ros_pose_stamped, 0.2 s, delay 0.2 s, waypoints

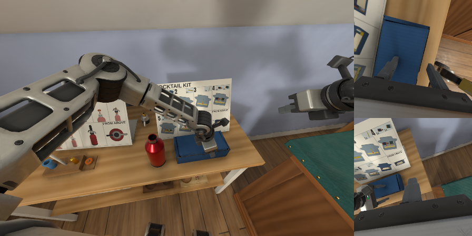R 446 -306 308, 57 9 -82, 15 -99 -1, 0. L 415 -105 89, 16 -31 -94, -96 -29 -6, 70. Base. Camera 120 9 567, 69 8 -72, 11 -99 0
right_pose: {position: {x: 0.4455, y: -0.3064, z: 0.3083}, orientation: {x: -0.951, y: -0.073, z: -0.301, w: 0.026}}
right_gripper: {position: 0.0000}
left_pose: {position: {x: 0.4153, y: -0.1053, z: 0.0894}, orientation: {x: 0.786, y: -0.592, z: 0.158, w: 0.079}}
left_gripper: {position: 0.0700}
base: {forward: 0.0000, left: 0.0000, turn_left: 0.000}

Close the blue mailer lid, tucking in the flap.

right_pose: {position: {x: 0.4454, y: -0.3071, z: 0.3087}, orientation: {x: -0.950, y: -0.074, z: -0.302, w: 0.027}}
left_pose: {position: {x: 0.4135, y: -0.1075, z: 0.0774}, orientation: {x: 0.785, y: -0.594, z: 0.156, w: 0.081}}
left_gripper: {position: 0.0696}
base: {forward: -0.0003, left: 0.0000, turn_left: 0.000}
